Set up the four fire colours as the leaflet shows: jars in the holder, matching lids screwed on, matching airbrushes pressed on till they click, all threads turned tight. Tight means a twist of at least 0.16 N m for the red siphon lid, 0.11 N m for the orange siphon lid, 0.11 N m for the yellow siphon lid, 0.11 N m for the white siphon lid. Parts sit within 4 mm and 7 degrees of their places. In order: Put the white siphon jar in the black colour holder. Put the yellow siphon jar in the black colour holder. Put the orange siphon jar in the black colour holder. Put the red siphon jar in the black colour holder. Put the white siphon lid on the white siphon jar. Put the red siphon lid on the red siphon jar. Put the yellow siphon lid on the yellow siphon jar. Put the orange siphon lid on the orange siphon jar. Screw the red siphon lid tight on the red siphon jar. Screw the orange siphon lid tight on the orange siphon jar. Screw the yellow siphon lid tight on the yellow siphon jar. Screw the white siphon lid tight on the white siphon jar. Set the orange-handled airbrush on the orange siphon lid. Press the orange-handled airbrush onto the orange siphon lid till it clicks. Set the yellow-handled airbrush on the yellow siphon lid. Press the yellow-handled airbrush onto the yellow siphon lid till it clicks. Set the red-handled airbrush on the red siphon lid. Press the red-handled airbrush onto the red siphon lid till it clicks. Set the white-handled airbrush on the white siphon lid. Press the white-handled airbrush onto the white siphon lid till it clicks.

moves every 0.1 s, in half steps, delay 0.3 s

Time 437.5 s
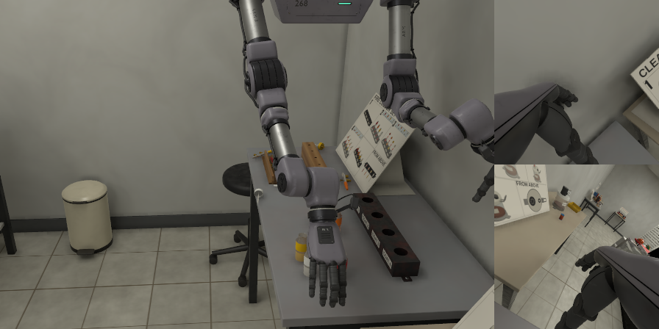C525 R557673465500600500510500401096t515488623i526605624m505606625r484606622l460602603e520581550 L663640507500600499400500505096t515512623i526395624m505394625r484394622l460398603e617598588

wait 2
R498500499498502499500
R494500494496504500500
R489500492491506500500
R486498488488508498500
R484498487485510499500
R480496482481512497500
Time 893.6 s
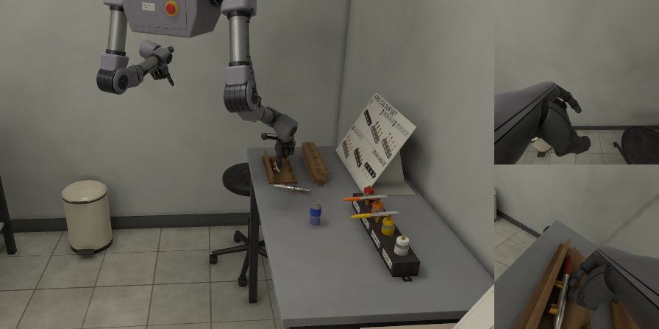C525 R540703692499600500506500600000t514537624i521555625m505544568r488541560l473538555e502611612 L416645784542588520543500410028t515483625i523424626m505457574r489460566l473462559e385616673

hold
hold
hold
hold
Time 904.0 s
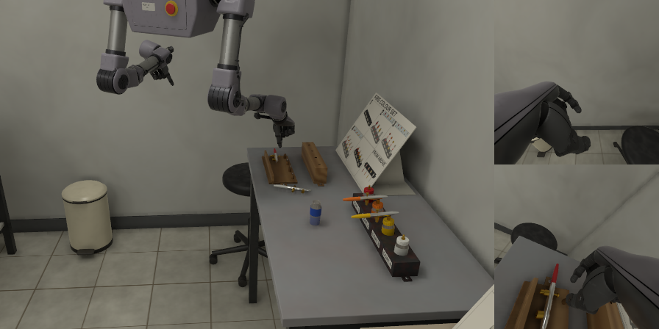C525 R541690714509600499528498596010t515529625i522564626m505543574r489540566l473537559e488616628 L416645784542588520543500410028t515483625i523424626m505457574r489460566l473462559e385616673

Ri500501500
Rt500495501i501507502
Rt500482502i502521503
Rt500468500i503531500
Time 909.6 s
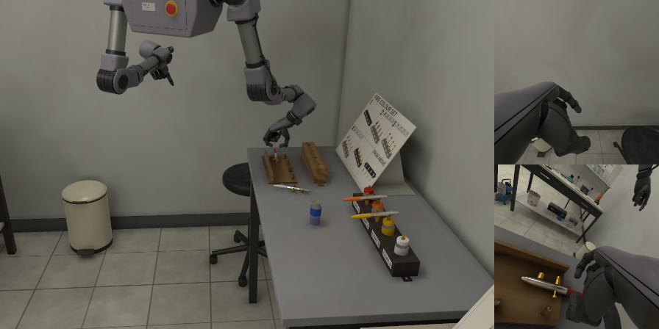C525 R536698721496600500403497523013t516527608i523566610m505544575r489540566l473537560e519617661 L416645784542588520543500410028t515483625i523424626m505457574r489460566l473462559e385616673

hold
hold
hold
hold
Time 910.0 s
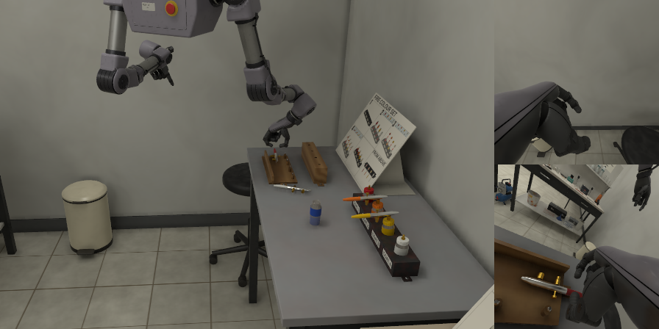C525 R536698721496600500403497523013t516527608i523566610m505544575r489540566l473537560e519617661 L416645784542588520543500410028t515483625i523424626m505457574r489460566l473462559e385616673

hold
hold
hold
hold
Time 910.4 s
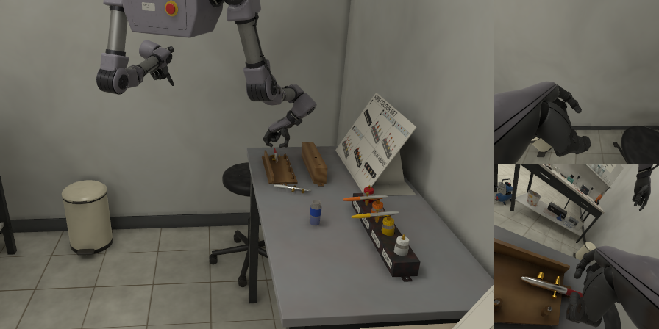C525 R536698721496600500403497523013t516527608i523566610m505544575r489540566l473537560e519617661 L416645784542588520543500410028t515483625i523424626m505457574r489460566l473462559e385616673

hold
R500516500
R500530500
R497534501
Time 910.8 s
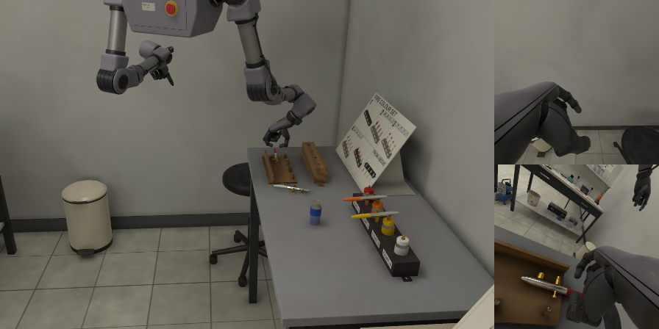C525 R536698721496600500403497523013t516527608i523566610m505544575r489540566l473537560e519617661 L416645784542588520543500410028t515483625i523424626m505457574r489460566l473462559e385616673

R497530501
R500528500
R500526500
R500516500
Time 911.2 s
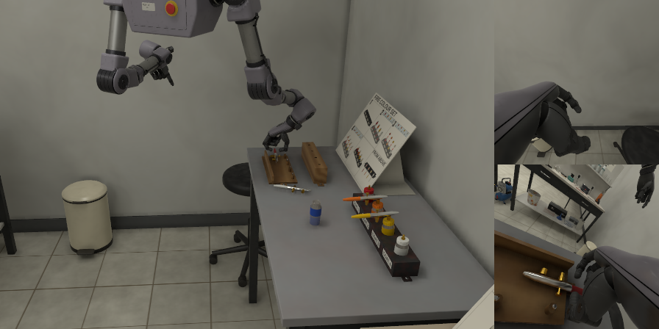C525 R536704721496600500403496523013t516527608i523566610m505544575r489540566l473537560e520616665 L416645784542588520543500410028t515483625i523424626m505457574r489460566l473462559e385616673

hold
R498504499t499499502
Rt500501502i500498500
Rt500504501i500495500
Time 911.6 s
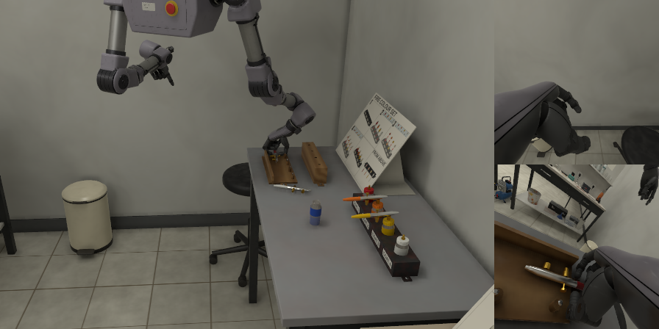C525 R536707721497600500403497523013t516527607i523566610m505544575r489540566l473537560e520615668 L416645784542588520543500410028t515483625i523424626m505457574r489460566l473462559e385616673

hold
Rt499503501i499495500
Ri499495500
Rt499502501i499495500
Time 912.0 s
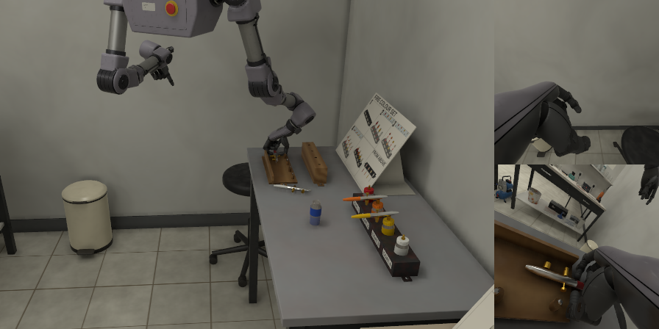C525 R537707721497600500403497523009t516529607i522562610m505544575r489540566l473537560e520615668 L416645784542588520543500410028t515483625i523424626m505457574r489460566l473462559e385616673

Rt500502501i500495500
Rt500503501i500495500
Rt500503501i500495500
Rt500500501i500498499
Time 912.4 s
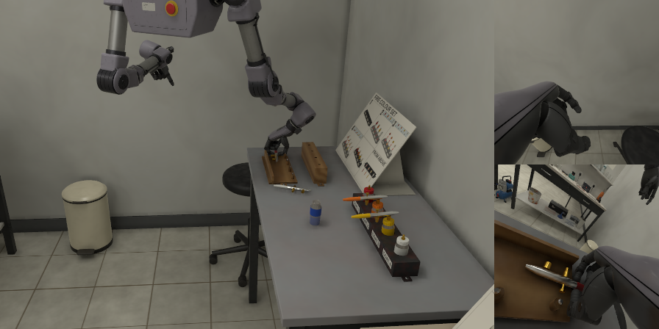C525 R537707721497600500403497523004t516531607i522557610m505544575r489540566l473537560e520615668 L416645784542588520543500410028t515483625i523424626m505457574r489460566l473462559e385616673

Rt500503499i500496497m500500498r500500498l500500498
Rt501507496i500495496m500500497r500500497
Rt501509496i499494496m500500497l500500497
Rt501509497i499493497m500500497r500500497
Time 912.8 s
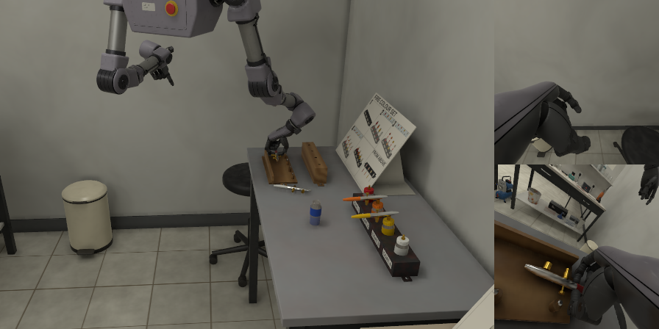C525 R536708721497600500403497523003t515531608i521554609m505544574r489540566l473537560e520615668 L416645784542588520543500410028t515483625i523424626m505457574r489460566l473462559e385616673

Rm500500497r500500497l500500498
Rt502508498m500500497l500500498
Rm500500497r500500497l500500498
hold
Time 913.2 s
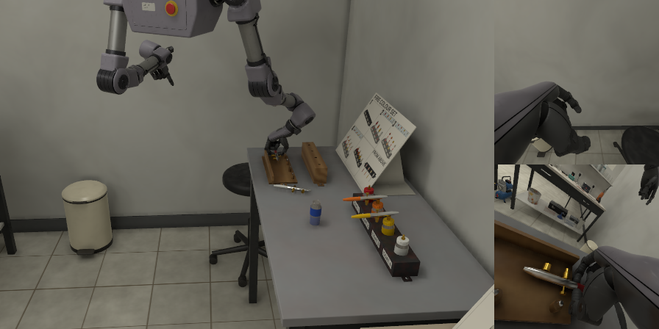C525 R536708721496600500403497523001t515533607i521554609m505544570r489540562l473537557e520615668 L416645784542588520543500410028t515483625i523424626m505457574r489460566l473462559e385616673

Rm500500497r500501497l500501498
hold
R500492500t502508497m500500497r500501498l500501498
R500474500
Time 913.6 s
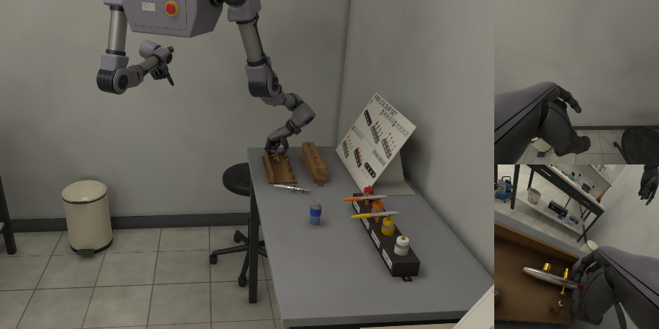C525 R536708721496600500403497523001t515533608i521554609m505544567r489541559l473538554e520615668 L416645784542588520543500410028t515483625i523424626m505457574r489460566l473462559e385616673

R500454500m500501498r500501498l500501498
R501440498
R501438498
R500446500
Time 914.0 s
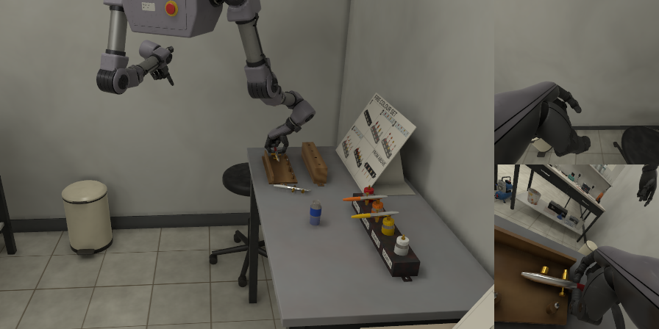C525 R536702721497600500403497523001t515533608i521554610m505544564r488542557l473539552e519617664 L416645784542588520543500410028t515483625i523424626m505457574r489460566l473462559e385616673

R499464502
R500484500
R500496500
hold
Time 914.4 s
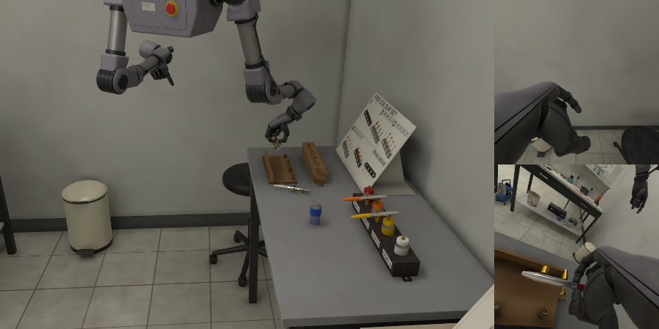C525 R536692721497600500403497523001t515533608i521554610m505545563r488542556l472539551e518617658 L416645784542588520543500410028t515483625i523424626m505457574r489460566l473462559e385616673

hold
hold
hold
B500499499
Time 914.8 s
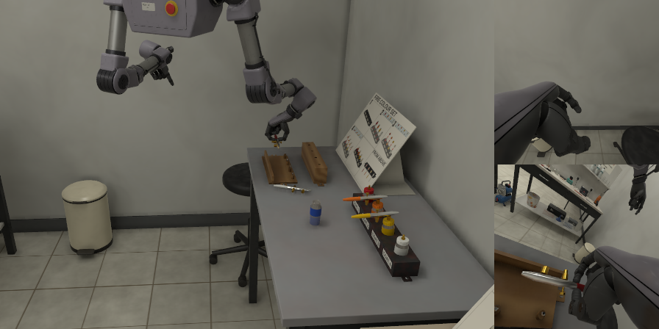C525 R536691721497600500403497523001t515533608i521554610m505545563r488542556l472539551e518617658 L416645784542588520543500410028t515483625i523424626m505457574r489460566l473462559e385616673

B498498492
B496496479
Rt503508496i499492495m500500499r500501500l500501499 B494494464
B492492450
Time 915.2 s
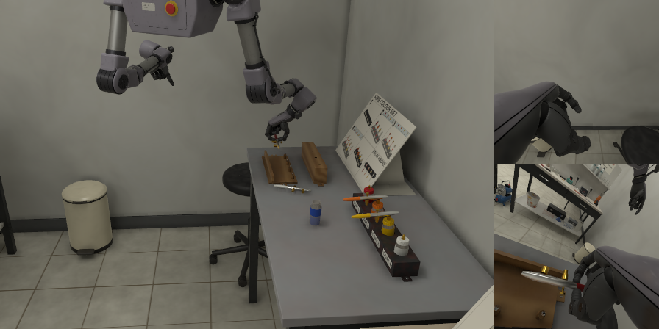C525 R537691720496600500403497524001t515533608i521554610m505545563r488542556l472539551e519617657 L417645784543588520542500409028t515483625i523424626m505457574r489460566l473462559e385616673

B490490439
B488489432
B487488426
B487488424
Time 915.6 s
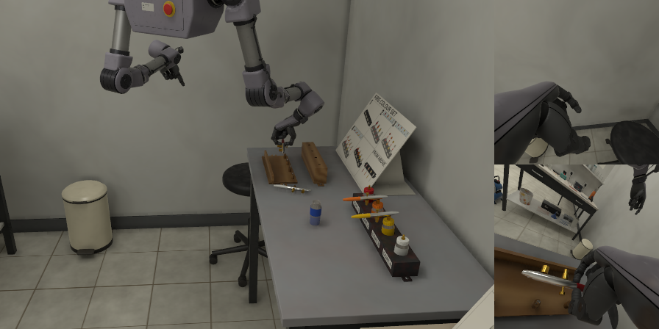C525 R545691703496600500407497537001t515533607i521554610m505545563r488543556l472540550e518617643 L435645782545588514530500405028t515483625i523424626m505457574r489460566l473462559e389616677

B487488426
B488489433
B490491444
B493493455
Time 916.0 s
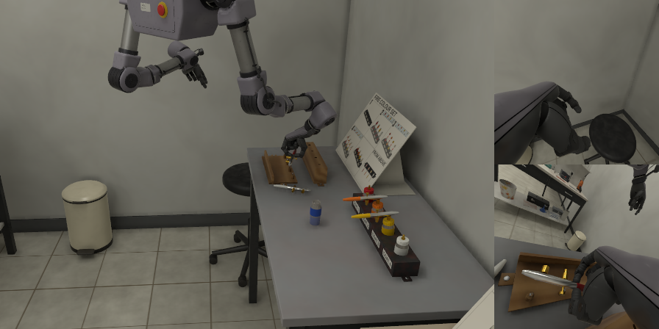C525 R553691673497600501417497556001t515533607i521554610m505545562r488543556l472540550e514617620 L463645774547588504508500400028t515483625i523424626m505457574r489460566l473462559e395616682

B495495468
B498497484
hold
hold
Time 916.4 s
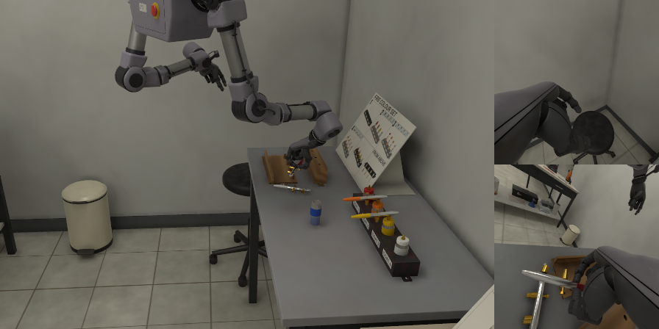C525 R554691653497600502426496567001t515533607i521554610m505545562r488543556l472540550e509617606 L479645766547588497494500400028t515483625i523424626m505457574r489460566l473462559e399616684

hold
hold
hold
hold
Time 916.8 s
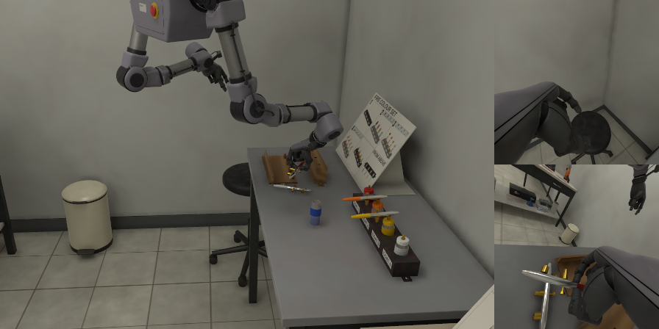C525 R554691652497600502426497568001t515533607i521554610m505545562r488543556l472540550e508617605 L480645766547588497494500400028t515483625i523424626m505457574r489460566l473462559e399616684

hold
hold
hold
hold
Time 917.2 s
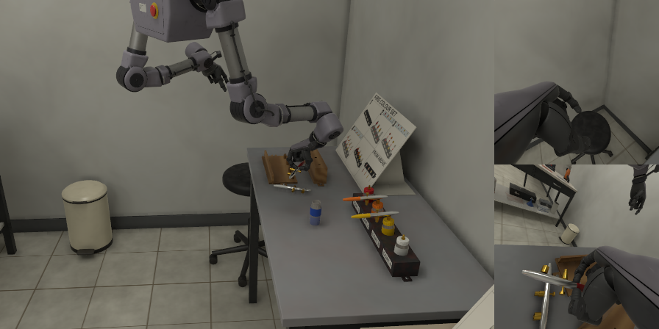C525 R554691652497600501426497568001t515533607i521554610m505545562r488543556l472540550e508617605 L480645765547588497494500400028t515483625i523424626m505457574r489460566l473462559e399616684

hold
hold
hold
hold
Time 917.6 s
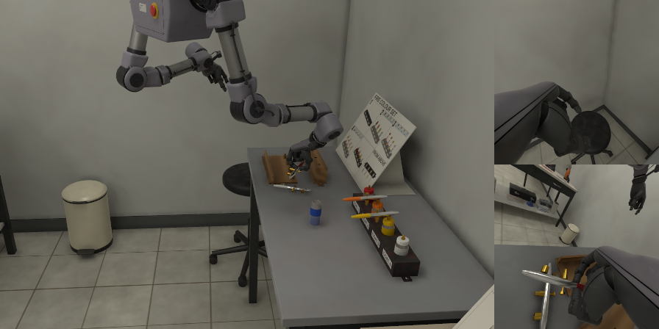C525 R554691652497600501426497568001t515533607i521554610m505545562r488543556l472540550e508617605 L480645765547588497494500400028t515483625i523424626m505457574r489460566l473462559e399616684

hold
hold
hold
hold
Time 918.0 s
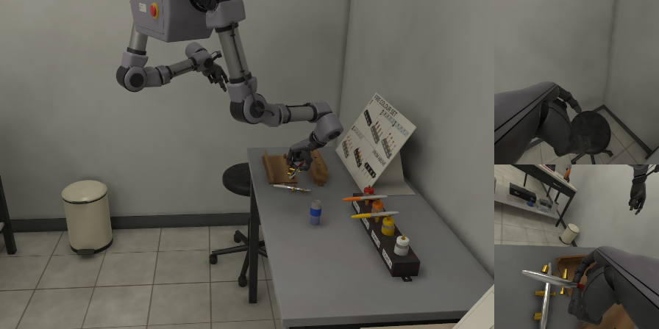C525 R554691652497600501426497568001t515533607i521554610m505545562r488543556l472540550e508617605 L480645765547588497494500400028t515483625i523424626m505457574r489460566l473462559e399616684

hold
hold
R504498497498506504500
R507496495495514509500
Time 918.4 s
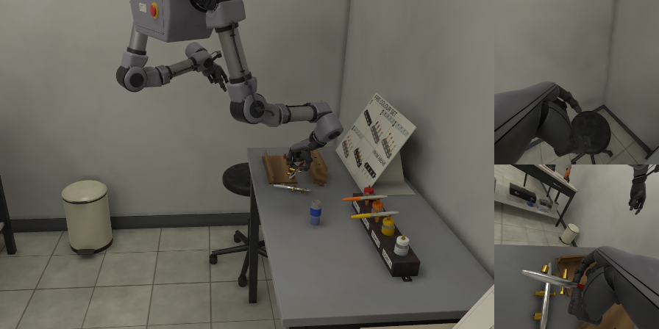C525 R554691652497600501426497568001t515533607i521554610m505545562r488543556l472540550e508617605 L480645765547588497494500400028t515483625i523424626m505457574r489460566l473462559e399616684

R514494491493524512500
R515494492491530516500
R515494490490530518500
R517494489490532518500
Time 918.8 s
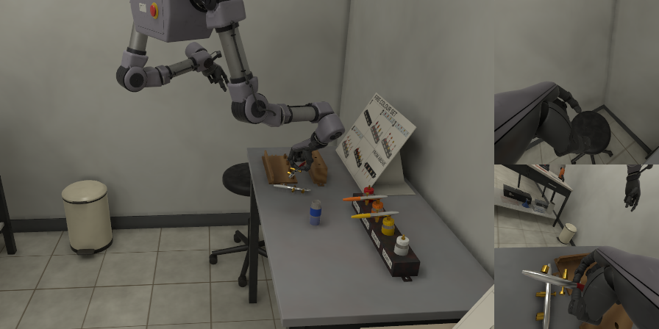C525 R556690651492600499434495575001t515533607i521554610m505545562r488543556l472540550e511617604 L480645765547588497494500400028t515483625i523424626m505457574r489460566l473462559e399616684

R517494489490532518500
R516494488490532519500
R515492490490532518500
R516494488490534518500
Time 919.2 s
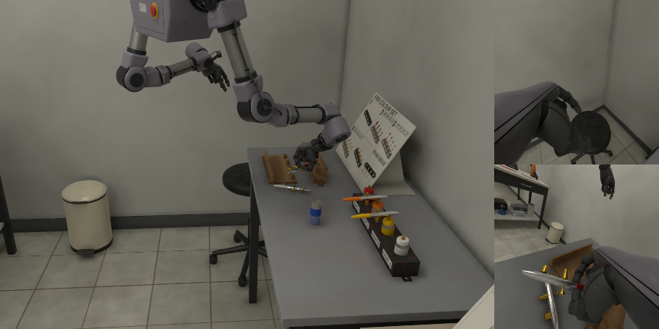C525 R559689648478597495453494588001t515533607i521554610m505545562r488543556l472540550e515615602 L480645765547588497494500400028t515483625i523424626m505457574r489460566l473462559e399616684

R517494486490532518500
R518494487490532518500
R517494489492532519500
R516494488491532520500
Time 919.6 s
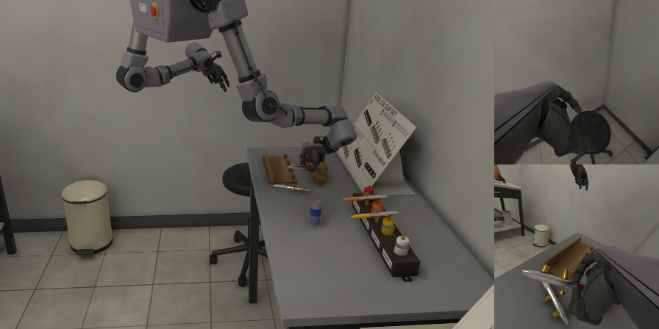C525 R561688646464593495477496597001t515533607i521554610m505545562r488543556l472540550e519614598 L480645765547588497494500400028t515483625i523424626m505457574r489460566l473462559e399616684

R517494486491532520500
R516494488491530520500
R517496486491530520500
R517496486491532520500
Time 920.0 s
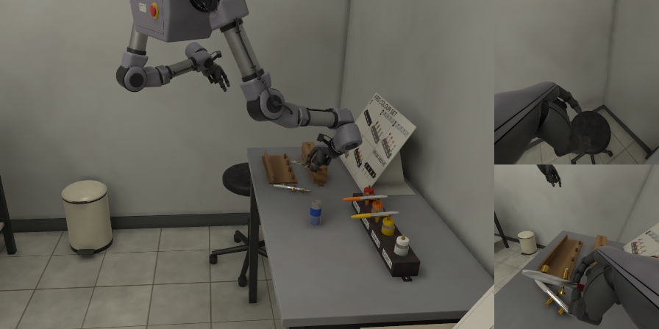C525 R564686644450587500500501600001t515533607i521554610m505545562r488543556l472540550e522612596 L480645765547588497494500400028t515483625i523424626m505457574r489460566l473462559e399616684

R517496486491532520500
R515496485493530521500
R516494488493530521500
R517494486493530521500
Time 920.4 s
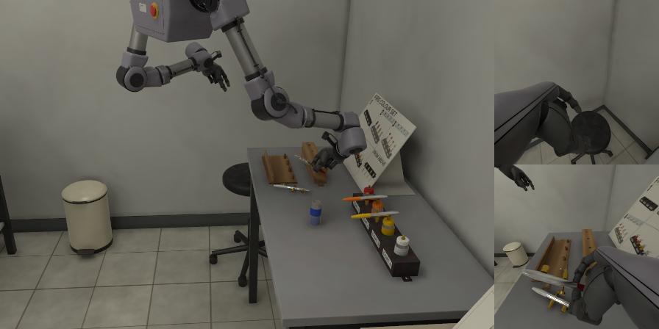C525 R567685641438578507522509597001t515533607i521554610m505545562r488543556l472540550e525610593 L480645765547588497494500400028t515483625i523424626m505457574r489460566l473462559e399616684

R515496485493530521500
R515496485494532524500
R515496485494530524500
R515496485494530524500
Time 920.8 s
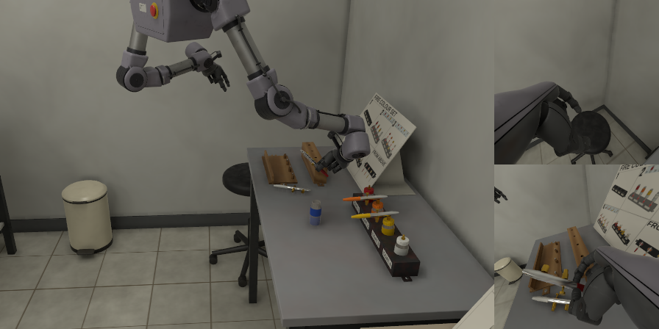C525 R570684639429568518541519590001t515533607i521554610m505545562r488543556l472540550e528608591 L480645765547588497494500400028t515483625i523424626m505457574r489460566l473462559e399616684

R514496487495530522500
R513496484495530522500
R513496484494530524500t503508497
R512496486494530524500
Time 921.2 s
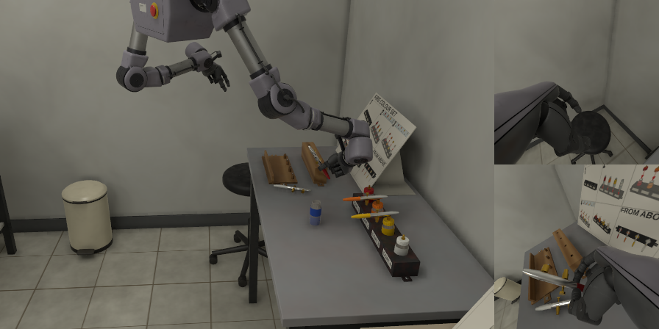C525 R573682636424556532555531578001t515533607i521554610m505545562r488543556l472540550e530606588 L480645765547588497494500400028t515483625i523424626m505457574r489460566l473462559e399616684

R513496484496530525500
R513496484496528525500
R514496487496528525500
R512496486497530523500
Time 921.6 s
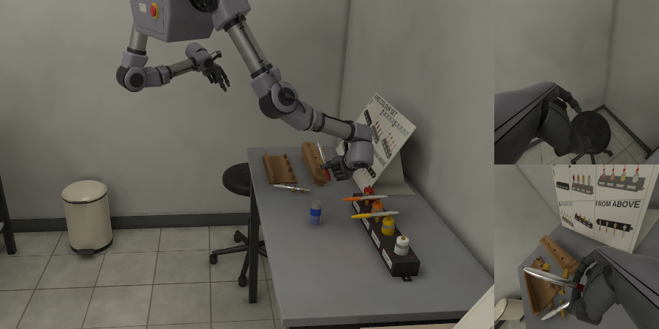C525 R576681634423544546564544563001t516533607i521554610m505545562r488543556l472540550e530605586 L480645765547588497494500400028t515483625i523424626m505457574r489460566l473462559e399616684

R511496483498530524500
R511496483497528526500
R511496488497528526500
R509496487497530526500
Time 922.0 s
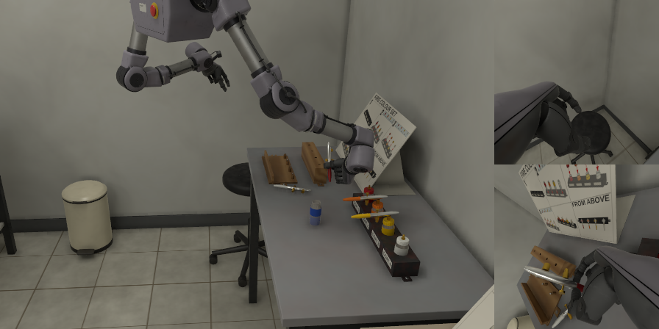C525 R578680631428532561566557548001t516533607i521554610m505545562r488543556l472540550e531604583 L480645765547588497494500400028t515483625i523424626m505457574r489460566l473462559e399616684

R510496485497528526500
R510496485500528525500
R511496488500528525500
R508496486499528527500
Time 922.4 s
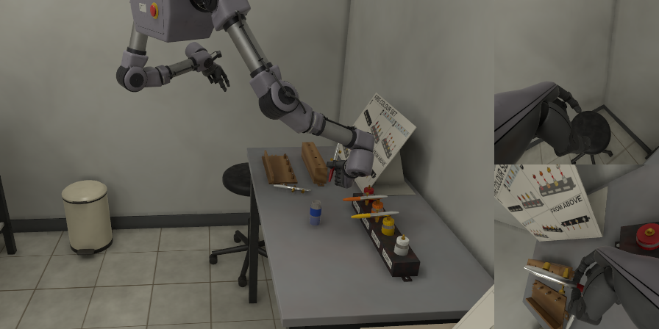C525 R581678629437520575562571533001t516533607i521554610m505545562r488543556l472540550e530603579 L480645765547588497494500400028t515483625i523424626m505457574r489460566l473462559e399616684

R510496485499528527500
R510496485500528525500
R509494487500528525500
R508494489502528526500
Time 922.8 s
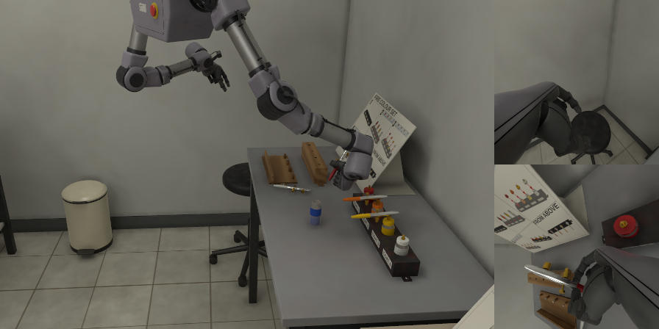C525 R584677626451510587553582521001t516533607i521554610m505545562r488543556l472540550e528602576 L480645765547588497494500400028t515483625i523424626m505457574r489460566l473462559e399616684

R508496489502528526500
R509496487502528526500
R509494487501528528500
R508494489504528527500
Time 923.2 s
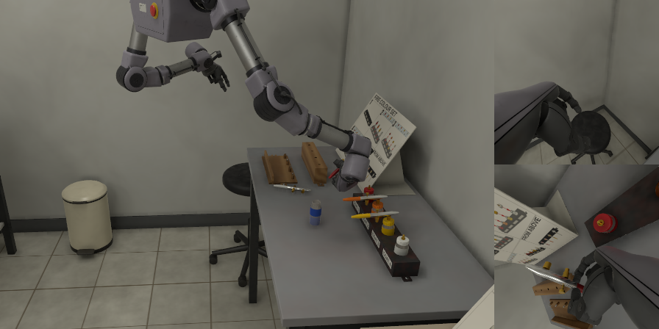C525 R586676624469501595540591512001t516533607i521554610m505545562r488543556l472540550e526602571 L480645765547588497494500400028t515483625i523424626m505457574r489460566l473462559e399616684

R508494489504528527500
R507494488504528527500
R508494489504528527500
R508494489505526525500
